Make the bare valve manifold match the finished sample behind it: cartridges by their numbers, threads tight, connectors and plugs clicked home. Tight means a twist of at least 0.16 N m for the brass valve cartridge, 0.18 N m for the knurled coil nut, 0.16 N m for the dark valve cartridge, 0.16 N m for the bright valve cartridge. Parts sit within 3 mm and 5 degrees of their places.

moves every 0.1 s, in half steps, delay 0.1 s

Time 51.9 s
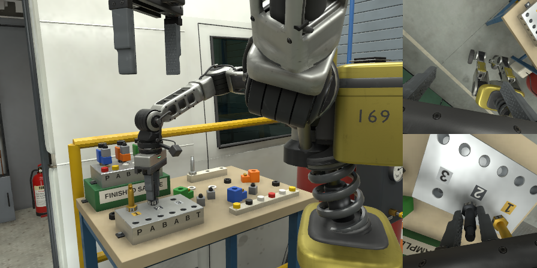C510 R461586459500600500493500400026e511506504 L482503357500600500536500593110e514460294

R500500500500432500500
R500500500500482500500
R500500500500544500500
R500500500500592500500
R500500500500612500500e498494496
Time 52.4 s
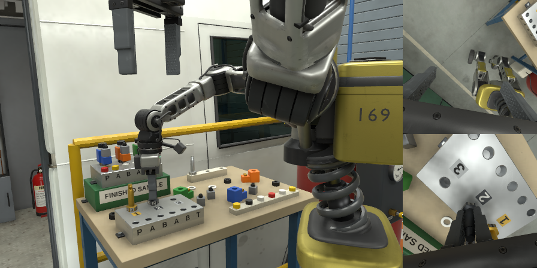C510 R461586459500600500490500401015e511505504 L482503357500600500536500593110e514459294

R499500502500616500500 Le502506501
R499500502500616500500
R499500502500616500500
R499500502500616500500
R499500502500616500500
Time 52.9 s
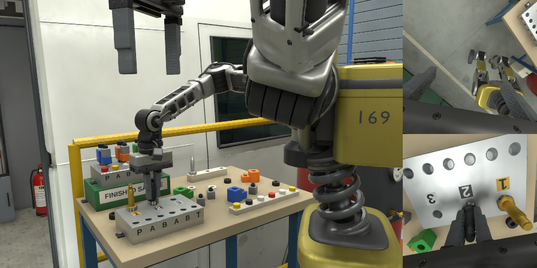C510 R461586459500600500408500461015e511504503 L482503357500600500536500593110e514460294

R500500503500616500500
R500500503500616500500
R502500501500618500500
R502500501500618500500
R502500501500616500500e500494500
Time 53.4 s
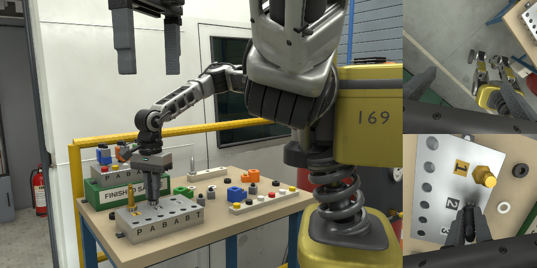C510 R461586459500600500430500571015e511504503 L482503357500600500536500593110e514460294

R502500501500616500500
R502500501500616500500
R502500501500616500500e498490496
R502500501500616500500
R502500501500616500500
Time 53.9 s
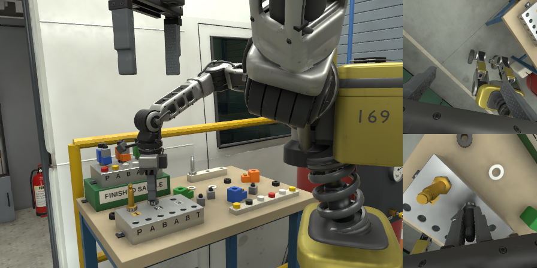C510 R461586459500600500518500598015e510502502 L482503357500600500536500593110e514460294

R503500500500616500500
R503500500500616500500
R501500498500616500500
R501500498500616500500e498488496
R501500498500616500500
